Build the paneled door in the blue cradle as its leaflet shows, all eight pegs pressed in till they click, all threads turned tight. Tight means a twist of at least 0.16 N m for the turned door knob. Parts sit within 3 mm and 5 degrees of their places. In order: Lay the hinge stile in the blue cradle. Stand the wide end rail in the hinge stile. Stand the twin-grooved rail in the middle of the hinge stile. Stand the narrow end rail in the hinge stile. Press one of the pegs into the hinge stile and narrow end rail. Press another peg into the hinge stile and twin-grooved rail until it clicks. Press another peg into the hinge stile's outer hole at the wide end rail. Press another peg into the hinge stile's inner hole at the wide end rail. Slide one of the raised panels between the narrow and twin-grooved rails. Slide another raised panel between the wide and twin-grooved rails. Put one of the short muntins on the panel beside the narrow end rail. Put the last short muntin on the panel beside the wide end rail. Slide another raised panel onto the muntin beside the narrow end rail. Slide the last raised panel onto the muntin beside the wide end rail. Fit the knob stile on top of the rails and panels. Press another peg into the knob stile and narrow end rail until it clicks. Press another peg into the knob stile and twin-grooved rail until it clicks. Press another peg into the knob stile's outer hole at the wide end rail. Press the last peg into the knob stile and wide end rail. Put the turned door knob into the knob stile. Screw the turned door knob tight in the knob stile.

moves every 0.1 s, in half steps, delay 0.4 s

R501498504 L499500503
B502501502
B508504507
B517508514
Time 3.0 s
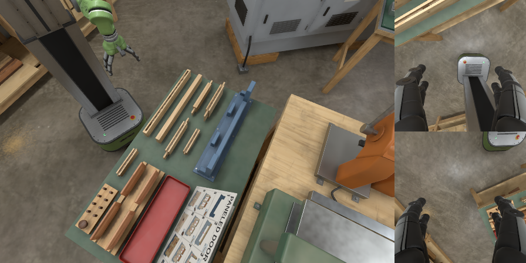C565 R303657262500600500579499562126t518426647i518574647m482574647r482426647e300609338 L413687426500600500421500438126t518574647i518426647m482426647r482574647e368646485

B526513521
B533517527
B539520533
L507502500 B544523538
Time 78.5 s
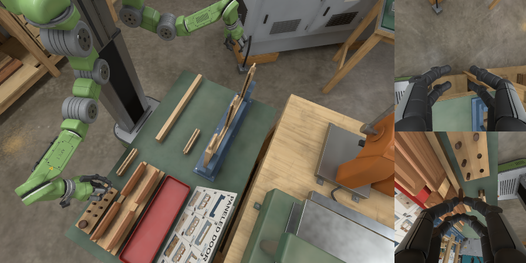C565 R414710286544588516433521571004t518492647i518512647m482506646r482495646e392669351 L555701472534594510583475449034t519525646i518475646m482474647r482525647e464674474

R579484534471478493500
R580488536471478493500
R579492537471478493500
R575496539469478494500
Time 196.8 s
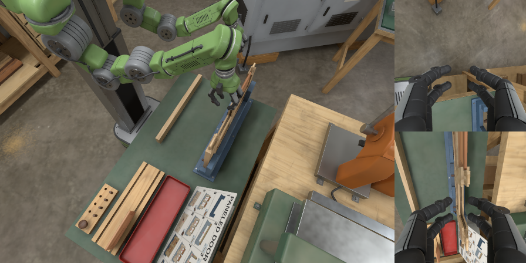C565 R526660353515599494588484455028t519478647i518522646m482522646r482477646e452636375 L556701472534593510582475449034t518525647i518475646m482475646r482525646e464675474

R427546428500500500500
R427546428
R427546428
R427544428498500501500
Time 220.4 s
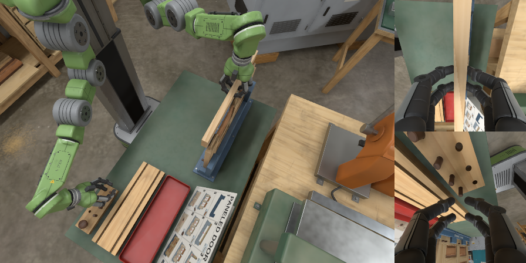C565 R409725285541587529442500582017t518483646i518516646m482517647r482483646e391659343 L536655366502600499589497454015t518515645i518484645m482484645r482515645e488618422

hold
hold
hold
hold
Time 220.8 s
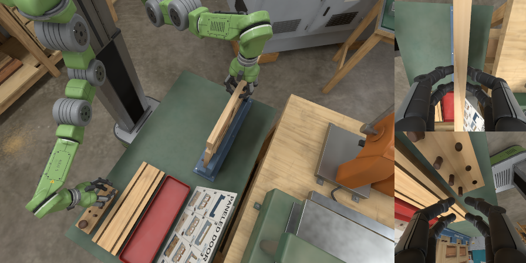C565 R409725285541587529442500582017t518483646i518516646m482517647r482483646e391659343 L540654364503600498589497454015t518515645i518484645m482484645r482515645e490617421

L497496505
hold
L497496505
hold
hold
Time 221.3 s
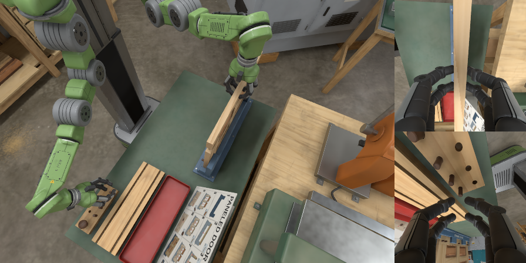C565 R409725285541587529442500582017t518483646i518516646m482517647r482483646e391659343 L540654364503600498589496454015t518515645i518484645m482484645r482515645e490618421

hold
L499498506
L499502506
L498504504
L498504504
L498504504
L498506504
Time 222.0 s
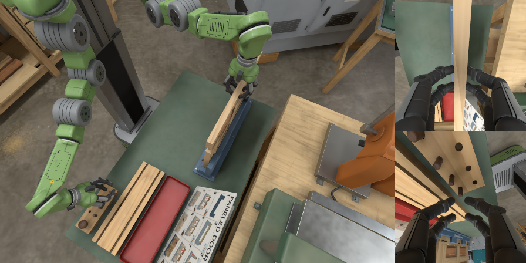C565 R409725285541587529442500582017t518483646i518516646m482517647r482483646e391659343 L540655364503600498589496454015t518515645i518484645m482484645r482515645e490618421

L498508504
L498508504
L497508505
L497508505
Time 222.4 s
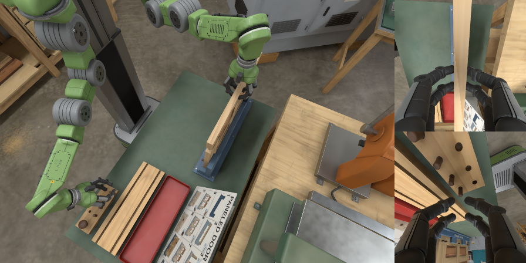C565 R409725285541587529442500582017t518483646i518516646m482517647r482483646e391659343 L540656364503600498589496454015t518515645i518484645m482484645r482515645e490619421

L498508504
L498508504
L498508504
L498508504
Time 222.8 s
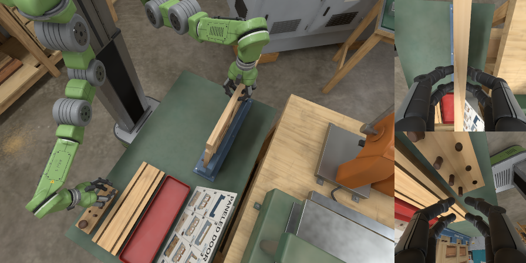C565 R409725285541587529442500582017t518483646i518516646m482517647r482483646e391659343 L540659364503600498589496454015t518515645i518484645m482484645r482515645e490621421

L498508504i500545468m500545468
L498508504t501470482
L498508504
L498508504
